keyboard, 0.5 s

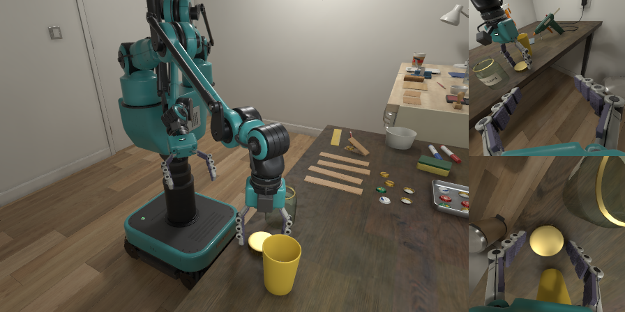R 65 479 507, 0 100 0, 99 0 -10, 85. L -116 411 660, 32 42 -85, -93 0 -36, 106. Camera 499, 0 45 89, 100 0 0

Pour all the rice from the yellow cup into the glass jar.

R> a3 r41 i1 e1
